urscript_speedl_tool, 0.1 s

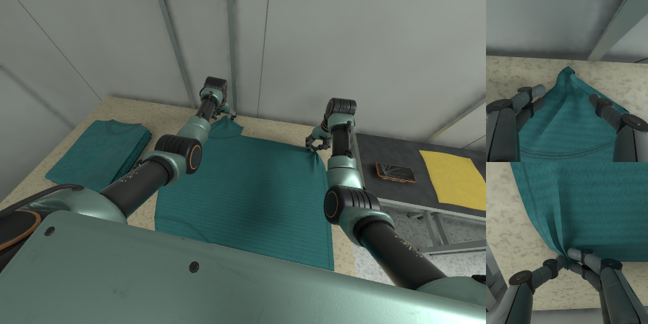R 318 614 463, 1 100 8, -98 -1 20, 1, tips 0 -9 143, 12 9 145, -12 10 145. L -98 606 653, 0 94 35, 98 7 -19, 65, tips 0 42 145, 12 -40 146, -12 -41 147. Base. Head 12 57. Camera 647, 0 84 54, 100 0 0

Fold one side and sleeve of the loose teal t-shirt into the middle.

speedl(in_tool([0.000, 0.000, 0.000, 0.00, 0.00, 0.00]), a=5) # right
rq_move(255) # right
set_thumb([0.000, 0.000, 0.000]) # right
set_index([0.000, 0.000, 0.000]) # right
set_middle([0.000, 0.000, 0.000]) # right
speedl(in_tool([-0.010, 0.008, 0.011, -0.06, -0.15, 0.00]), a=5) # left
rq_move(122) # left
set_thumb([0.000, 0.000, 0.000]) # left
set_index([0.000, 0.000, 0.000]) # left
set_middle([0.000, 0.000, 0.000]) # left
set_base([0.000, 0.000, 0.00])
set_head([0.00, 0.00])
